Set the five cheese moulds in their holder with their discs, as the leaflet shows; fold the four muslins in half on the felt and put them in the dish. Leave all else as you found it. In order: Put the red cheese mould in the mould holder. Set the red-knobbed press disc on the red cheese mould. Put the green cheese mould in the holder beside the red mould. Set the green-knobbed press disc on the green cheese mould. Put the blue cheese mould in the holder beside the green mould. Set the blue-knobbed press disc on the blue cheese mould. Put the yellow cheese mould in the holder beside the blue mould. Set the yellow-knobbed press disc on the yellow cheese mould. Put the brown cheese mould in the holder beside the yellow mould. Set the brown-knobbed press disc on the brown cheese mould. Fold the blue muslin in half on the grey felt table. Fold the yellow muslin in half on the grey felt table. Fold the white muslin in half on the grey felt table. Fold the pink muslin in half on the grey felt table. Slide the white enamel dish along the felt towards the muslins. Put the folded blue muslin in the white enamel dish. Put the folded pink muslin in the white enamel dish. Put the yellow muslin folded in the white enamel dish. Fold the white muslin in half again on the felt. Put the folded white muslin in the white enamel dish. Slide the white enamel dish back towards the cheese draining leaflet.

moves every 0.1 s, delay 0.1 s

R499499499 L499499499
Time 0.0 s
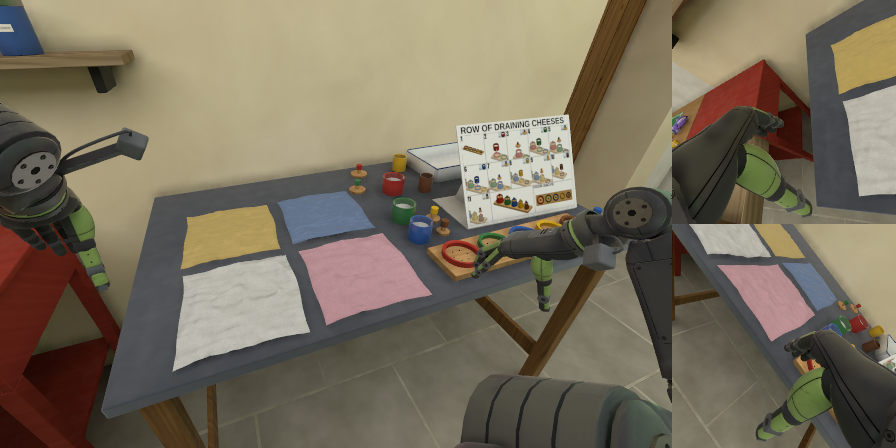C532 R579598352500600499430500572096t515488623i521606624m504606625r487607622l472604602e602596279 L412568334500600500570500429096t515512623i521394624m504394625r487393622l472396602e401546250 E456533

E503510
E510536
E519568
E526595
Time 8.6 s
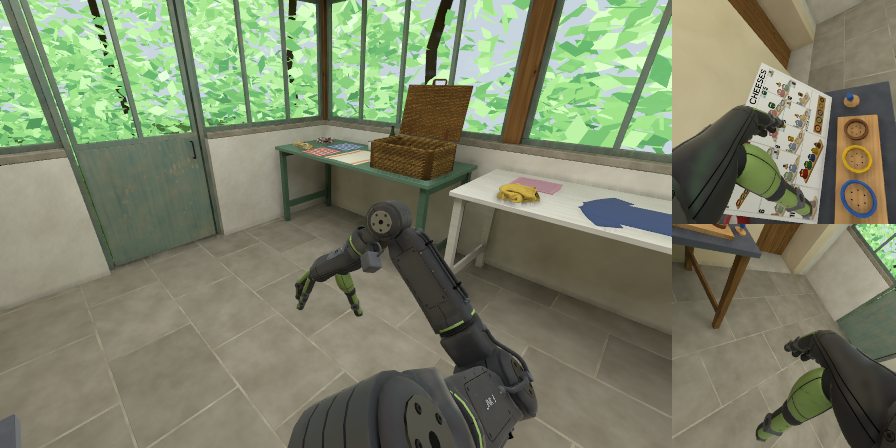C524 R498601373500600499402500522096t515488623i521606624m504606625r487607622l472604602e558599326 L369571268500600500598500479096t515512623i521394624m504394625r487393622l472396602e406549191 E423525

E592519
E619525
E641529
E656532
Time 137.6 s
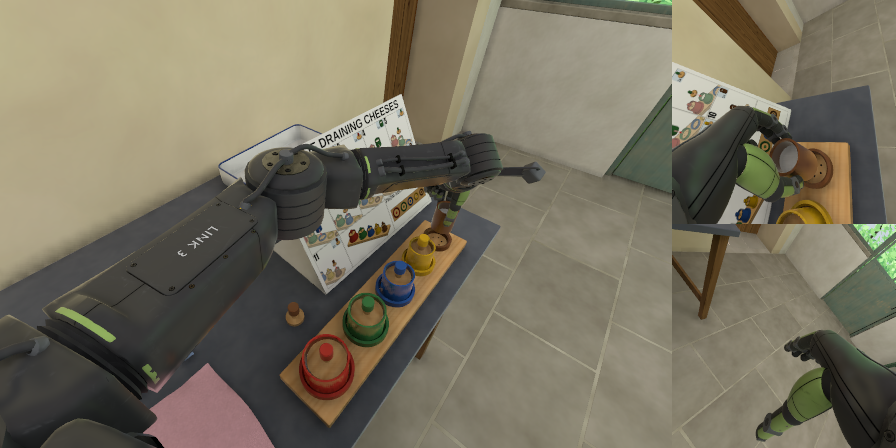C544 R645594219499600500531500595096t515488623i521606624m504606625r487607622l472604602e592592164 L559613377500600499486499401044t516485625i524426625m507426626r490459565l479460558e484556323 E518545

hold
hold
hold
L498498500
L497498500
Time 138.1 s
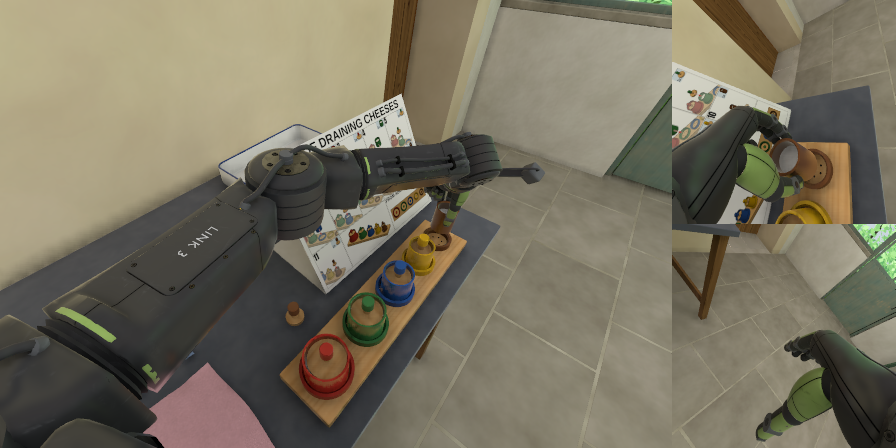C544 R645594219499600500531500595096t515488623i521606624m504606625r487607622l472604602e592592164 L559613378500600500486500401044t516485625i524426625m507426626r490459565l479460558e484556324 E518545

hold
hold
L499498499
hold
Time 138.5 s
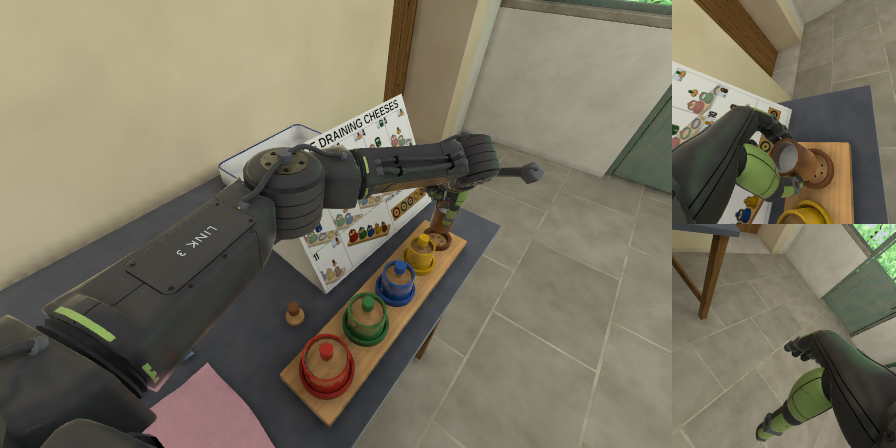C544 R645594219499600500531500595096t515488623i521606624m504606625r487607622l472604602e592592164 L559613378500600500486500401044t516485625i524426625m507426626r490459565l479460558e484556324 E518545

L499500499
L499502499
L500505499
L500508499
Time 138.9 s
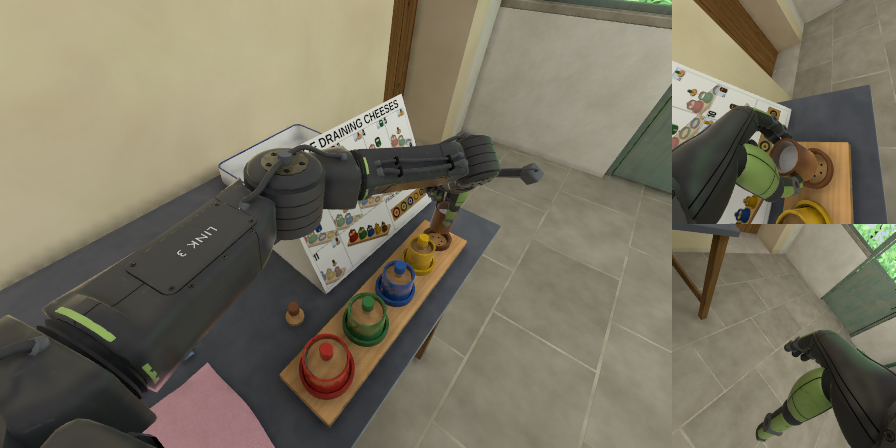C544 R645594219499600500531500595096t515488623i521606624m504606625r487607622l472604602e592592164 L559613378500600500486500401044t516485625i524426625m507426626r490459565l479460558e484557324 E518545

L500510499
L500510499
L499510499
L499509500
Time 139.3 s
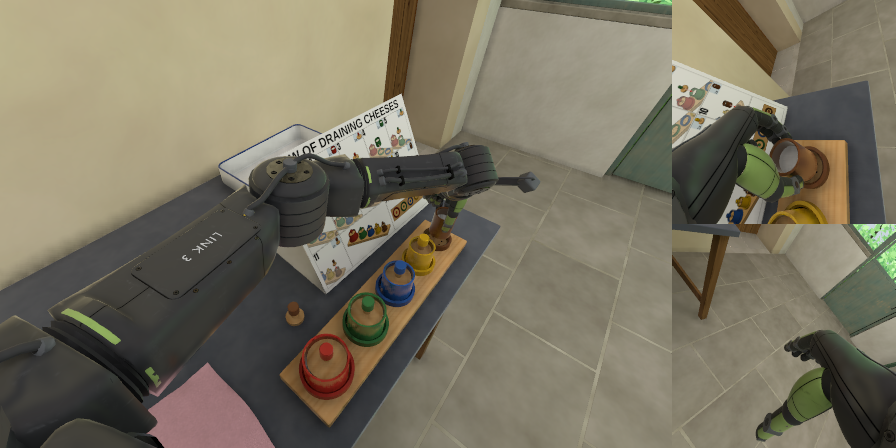C544 R645594219499600500531500595096t515488623i521606624m504606625r487607622l472604602e592592164 L559618378500600500486500401044t516485625i524426625m507426626r490459565l479460558e485559323 E518545

L499509500
L499510499
L498509499
L498506500e502509498
